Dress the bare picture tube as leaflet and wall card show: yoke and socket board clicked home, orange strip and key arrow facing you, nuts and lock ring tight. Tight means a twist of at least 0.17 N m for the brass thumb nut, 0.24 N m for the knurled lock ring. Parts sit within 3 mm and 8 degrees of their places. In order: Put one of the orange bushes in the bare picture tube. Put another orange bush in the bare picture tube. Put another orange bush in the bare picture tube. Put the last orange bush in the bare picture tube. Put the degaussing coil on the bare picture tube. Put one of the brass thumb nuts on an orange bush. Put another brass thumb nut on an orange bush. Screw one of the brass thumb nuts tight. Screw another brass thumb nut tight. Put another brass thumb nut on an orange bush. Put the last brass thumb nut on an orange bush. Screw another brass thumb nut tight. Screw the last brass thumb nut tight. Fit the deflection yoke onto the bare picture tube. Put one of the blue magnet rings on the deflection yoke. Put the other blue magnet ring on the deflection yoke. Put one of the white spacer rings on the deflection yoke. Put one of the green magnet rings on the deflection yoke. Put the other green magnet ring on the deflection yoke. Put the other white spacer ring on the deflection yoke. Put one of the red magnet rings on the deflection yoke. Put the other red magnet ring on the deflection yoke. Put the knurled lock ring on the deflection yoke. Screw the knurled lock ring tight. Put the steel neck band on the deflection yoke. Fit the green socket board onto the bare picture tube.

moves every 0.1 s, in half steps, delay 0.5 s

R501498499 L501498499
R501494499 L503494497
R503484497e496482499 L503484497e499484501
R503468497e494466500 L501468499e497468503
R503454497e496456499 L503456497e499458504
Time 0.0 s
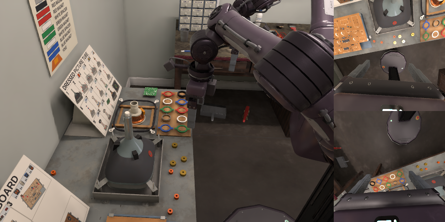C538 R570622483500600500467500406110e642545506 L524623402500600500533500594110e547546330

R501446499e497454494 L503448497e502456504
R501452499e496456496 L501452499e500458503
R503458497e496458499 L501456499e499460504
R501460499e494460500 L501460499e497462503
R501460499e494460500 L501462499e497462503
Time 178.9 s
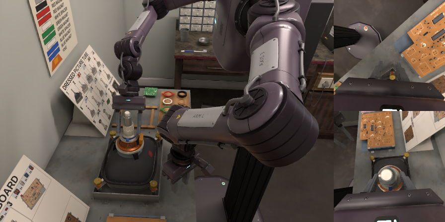C538 R470658419497584446400500505061e493579525 L514673373500600500426500433038e537558317

R504494531
R503490555
R507488575500502500500
R524504577500514500500
R540528571500528500500
R560552567500538500500
R574566570499544501500
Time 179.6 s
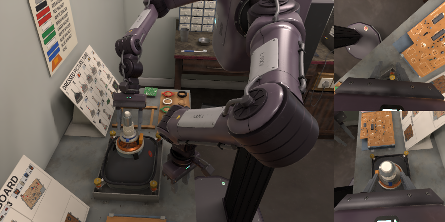C538 R470657425497584446400500505061e495578532 L514673373500600500426500433038e537558317

R582572571499548501500
R583572569500548500500
R583572567500548500500
R583572567500548500500
R584568568500548503500
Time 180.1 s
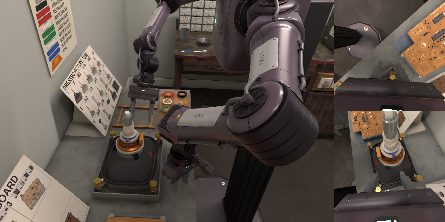C538 R482667445482584449405500533061e511581551 L514673373500600500426500433038e538558317

R586564569500546503500
R579556565501542501500
R567544554500536503500
R547528538499526501500
R528514523499516501500e510512493
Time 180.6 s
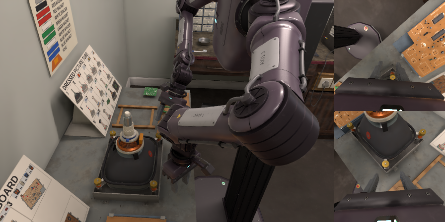C538 R505687464461584462430500572061e531590559 L514673373500600500426500433038e537558317

R515506511
hold
hold
hold
hold
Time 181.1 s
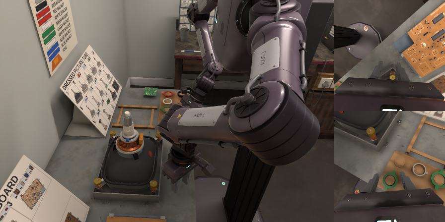C538 R521697477452584475454500589061e541596557 L514673373500600500426500433038e537558317

hold
R500500500
R499500499
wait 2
R503500500
hold
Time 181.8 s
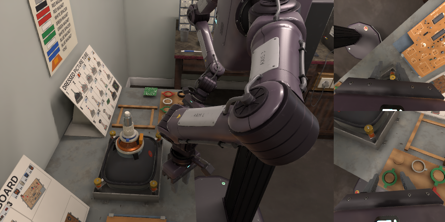C538 R522697477451584475454500589061e540597557 L514673373500600500426500433038e537558317

R504504501
R504510501
R503518500
R501524501
R503526500
R503524500
R501516501
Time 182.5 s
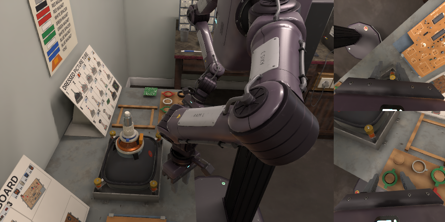C538 R522698477451584475454500589061e540598556 L514673373500600500426500433038e537558317

hold
hold
R501498501500500500482
hold
hold
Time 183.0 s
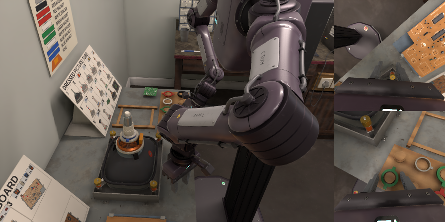C538 R522705477451584475454500589061e541600554 L514673373500600500426500433038e537558317

hold
hold
hold
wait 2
R503496500500500500490
R503492500
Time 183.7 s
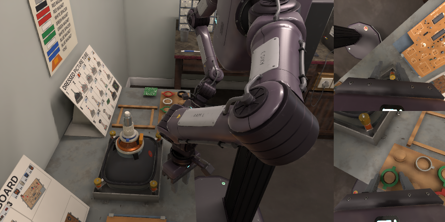C538 R522705477451584475454500589050e541600554 L514673373500600500426500433038e537558317

R501482501
R500472500500498500500
R497458494500490500500
R491442486500478500500
R475424471500464500500
R463410457500456500500
R456406445500452500500
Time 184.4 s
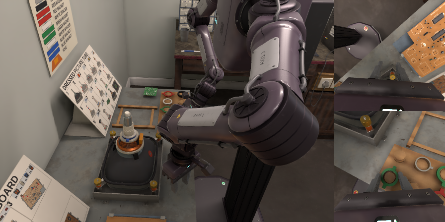C538 R522703477452584475454500589050e541599555 L514673373500600500426500433038e537558317

R451406438499450499500
R448408435499448499500
R447412437500448500500e432464485
R443416435500450500500e414468469
R441418434501450499500e408474455
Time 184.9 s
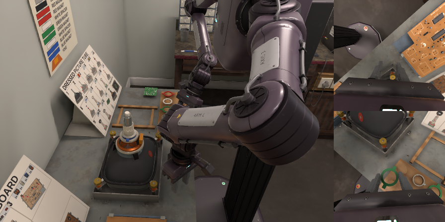C538 R515682469461584463430499572050e535584564 L514673373500600500426500433038e537558317

R440420433501450499500e406474442
R440422430501450499500
R438424428501450499500
R437426427501452499500
R438434428500452500500
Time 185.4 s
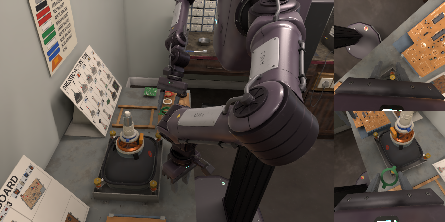C538 R501660453480583449406499535050e521576561 L514673373500600500426500433038e537558317

R441444431500454500500
R450464439500464500500
R460486452500472500500
R475504474499480501500
R491512492499488501500
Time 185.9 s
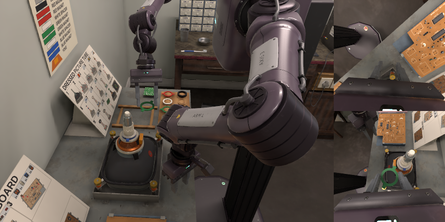C538 R482637432509584447401500483050e493565537 L513673373500600500426500433038e537558317

R499510501
hold
hold
hold
R503508503506494503500
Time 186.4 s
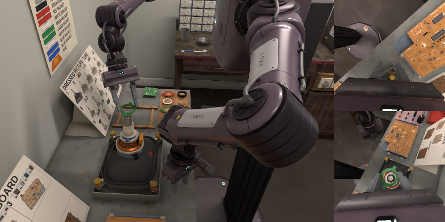C538 R471632418524584452410501456050e485560520 L513673373500600500426500433038e537558317

R503518506510488507500
R503526503512492508500
R504536501513498507500
R503540503513500507500
R503538503510500507500
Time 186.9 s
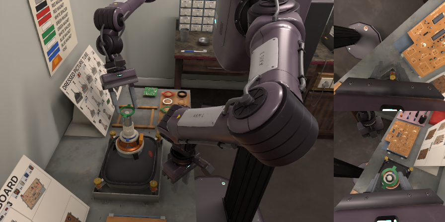C538 R470634418525584453411500454050e485560517 L514673373500600500426500433038e537558317

R503530503506500505500
R503520503504500504500
R501508501
hold
hold
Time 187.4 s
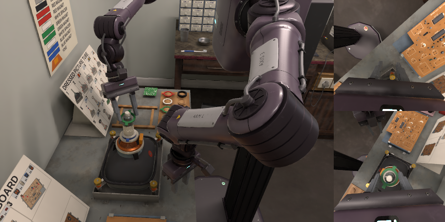C538 R471643419522591464414501449050e483560510 L514673373500600500426500433038e537558317

hold
hold
R504498504
hold
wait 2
R500502503
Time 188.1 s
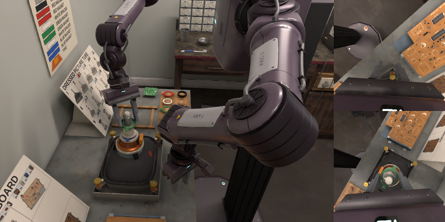C538 R471647419520592467414500449050e483561508 L514673373500600500426500433038e537558317

R500504503
R500504506
R499502507
R499502507494500497500
R502506504490500493500
R502512504483500489500
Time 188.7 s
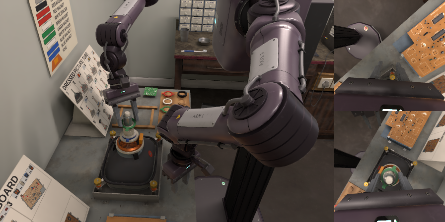C538 R471647419520592467414500449050e483561509 L514673373500600500426500433038e537558317

R501518501477500487500
R503528500484500491500
R501532501494500497500
R504528501
R504520501
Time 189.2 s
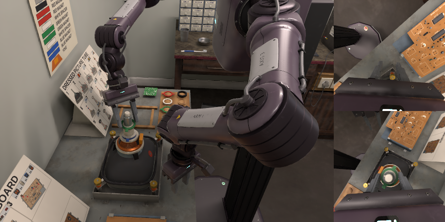C538 R470649419524588460414500449050e484564512 L514673373500600500426500433038e537558317

R501508501
hold
R502498504
hold
R503498503500500500510
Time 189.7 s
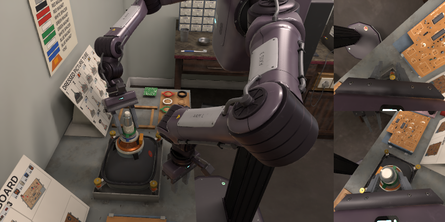C538 R470657419528584453414500449050e486570512 L514673373500600500426500433038e538558317

hold
hold
hold
hold
hold
R501500501
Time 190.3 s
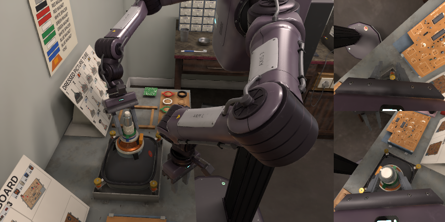C538 R470657420528584454414500449050e486570512 L514673373500600500426500433038e537558317

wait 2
R503498503
hold
R502498504
R496496513
R490494526
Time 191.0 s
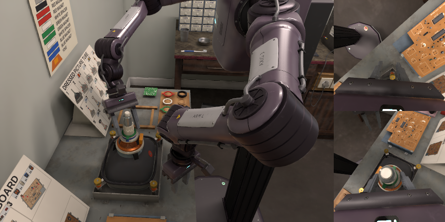C538 R470657419528584454414500449060e486570512 L514673373500600500426500433038e537558317

R479488549
R472486567500502500497
R485500574499516501500
R507520575500532500500
R528536584500544500500
R541548593499550501500
R548554597499554501500
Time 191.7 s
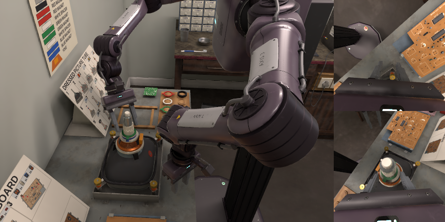C538 R466656427527584454414500449060e486567519 L514673373500600500426500433038e537558317

R548554597500556500500
R548554595500556500500
R548556595499556501500
R553556596500556500500
R553554596500554500500
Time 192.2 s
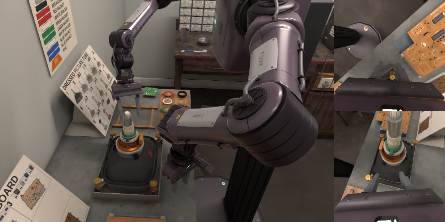C538 R471665450508584447401500484057e504574548 L514673373500600500426500433038e538558317

R553552596499554501500
R553550599499556501500
R553548599500556500500
R551544597500554500500
R547536588500548503500
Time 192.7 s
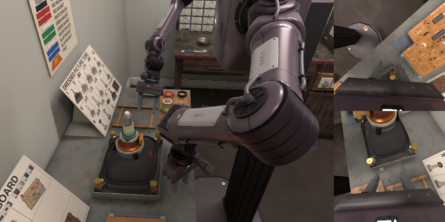C538 R485680477480584450407500537057e529575566 L514673373500600500426500433038e537558317

R538528574500540503500
R529518551500528500500
R517508529500516500500
R506502514501508501500
hold
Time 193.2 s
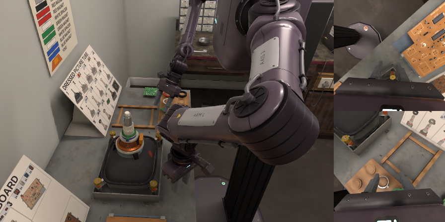C538 R499693504458584467439500579057e543574571 L514673373500600500426500433038e537558317

hold
hold
hold
R503500500
R501504499e491502497
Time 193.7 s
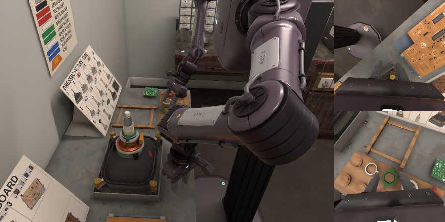C538 R504697514451584475455500589057e546574571 L514673373500600500426500433038e537558317

R503510497e489508495
R501518496
R503526497
R503528500
R503524500
R500516500
hold
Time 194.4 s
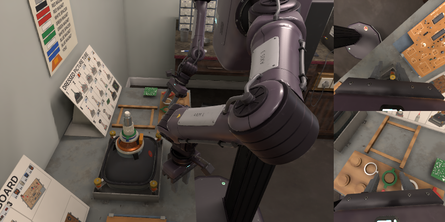C538 R504699514451584476455500589057e544576570 L514673373500600500426500433038e537558317

R503500500
R504500498500500500485
R503500500
hold
hold
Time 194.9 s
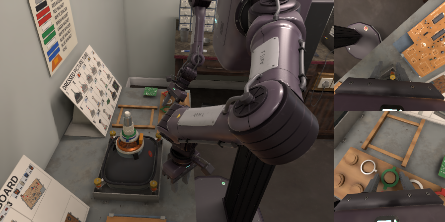C538 R504705514451584476455499589057e543581568 L514673373500600500426500433038e537558317

hold
hold
hold
hold
hold
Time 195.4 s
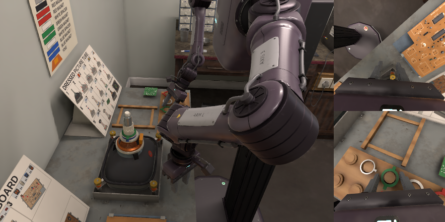C538 R504705514451584476455499589056e543581568 L514673373500600500426500433038e537558317

hold
R501500499
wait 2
R501496499
R501490499
R500482500
R501472499500498500500
R498458487500490500500
R491444472500480500500
R483428451500468500500
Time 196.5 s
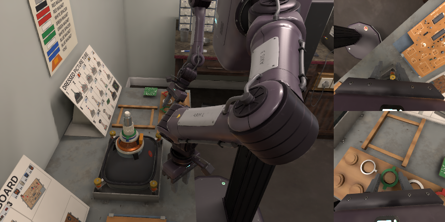C538 R504705513451584476455500589050e543581568 L514673373500600500426500433038e537558317

R477412431500460500500
R475408422499456499500
R473408417499456499500
R473410415500456500500
R473412415500456500500
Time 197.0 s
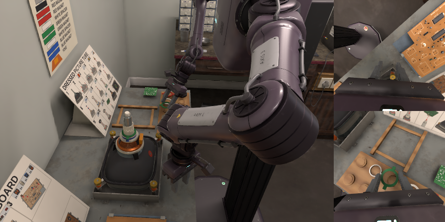C538 R503693509455584471445499583051e544574571 L514673373500600500426500433038e537558317

R472414410499454499500
R470416409499454499500e429510477
R469420408500456500500
R470424406500456500500
R470428403501456499500
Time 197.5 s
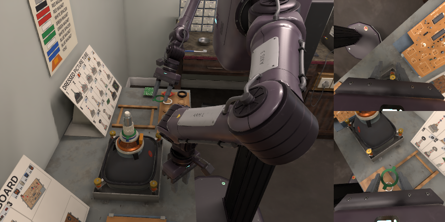C538 R494666484472584453414499550050e542564573 L514673373500600500426500433038e537558317

R467432401501456499500
R467438398500456500500
R465446394500456500500e396484400
R465460394500458500500e404478386
R466474399500460500500
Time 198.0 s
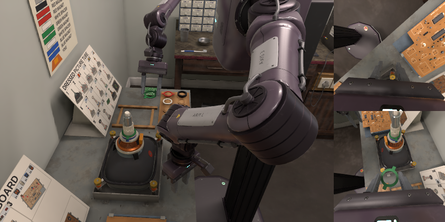C538 R485644459495584446400500509050e518567562 L513673373500600500426500433038e537558317

R473490415499466501500
R478504433499474501500
R486510457499484501500
R494508478499490501500
R498504493
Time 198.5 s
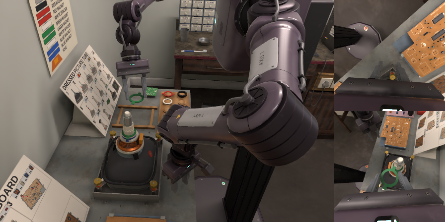C538 R476632432516584448404501472050e495565540 L514673373500600500426500433038e537558317

hold
R503500503500500500500
hold
R503500503501500501500
R502506504506500503500
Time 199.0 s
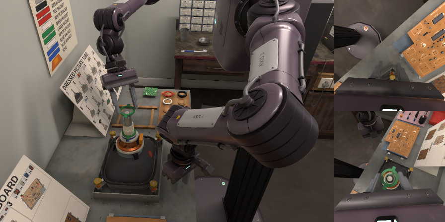C538 R471633418525584452411500454050e485562518 L514673373500600500426500433038e537558317

R502516507510500504500
R502528504513500507500
R501536501514500508500
R503538500512500508500
R503538500509500505500
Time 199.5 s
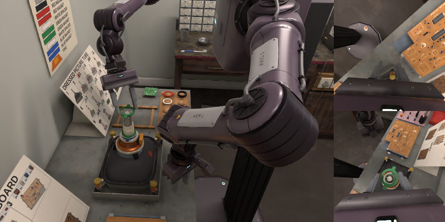C538 R471634418524585453411500454050e485562518 L514673373500600500426500433038e537558317

R503530503507500504500
R503520503504500504500
R503510503
hold
hold
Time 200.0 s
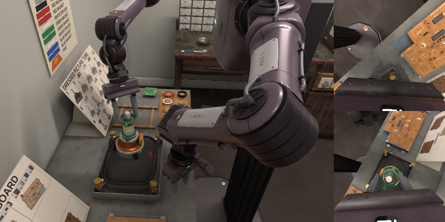C538 R471644418519591464411500454050e484563511 L514673373500600500426500433038e537558317

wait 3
R503498506
hold
hold
R501498501
hold
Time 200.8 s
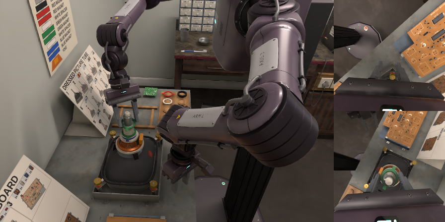C538 R471647418518592465411500454050e484564510 L514673373500600500426500433038e537558317

R501500501
R503504500
R501504501
R500502506
R500502508499500499500
R500502506493500496500
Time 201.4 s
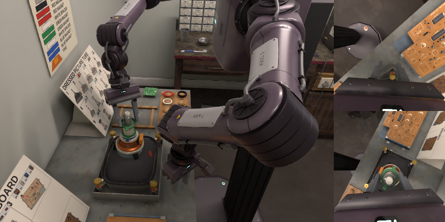C538 R471647418518592465411500454050e484564510 L514673373500600500426500433038e537558317

R501506501486500492500
R503512500477500489500
R504520501477500489500
R503526503
R501526501
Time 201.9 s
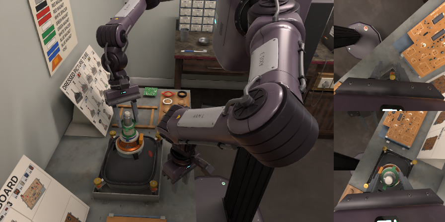C538 R470648419519592464411500454050e484565511 L514673373500600500426500433038e537558317

R503522500
R504514501
R503504503
hold
hold
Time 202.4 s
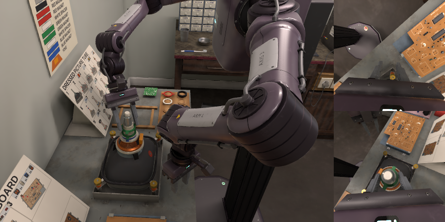C538 R470654419525584452411500454050e487571515 L513673373500600500426500433038e537558317

hold
R501498501500500500510
hold
hold
hold
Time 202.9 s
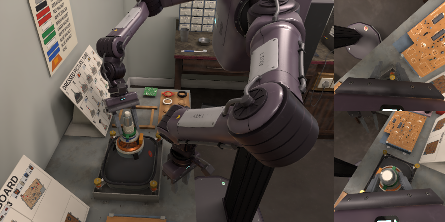C538 R470656419525584452411500454050e487572515 L514673373500600500426500433038e537558317

hold
hold
hold
hold
R496498513
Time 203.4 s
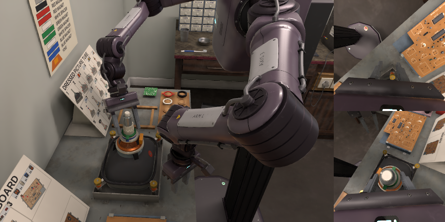C538 R470656419525584452411500454060e487572514 L514673373500600500426500433038e537558317

R488494527
R478488550
R472488567500502500500
R486500577500508500500
R508516579500512500500
R526532590500518500500
R537544601500522500500
R543548606500524500500
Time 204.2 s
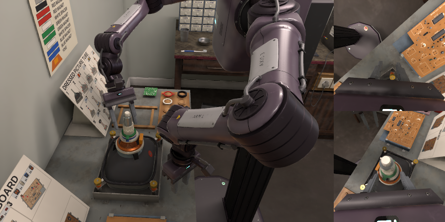C538 R465655428524584452411500455060e488570521 L514673373500600500426500433038e537558317

R544550605500524500500
R544550605499524499500
R546550603499524499500
R549550603500522500500
R549548603500522500500
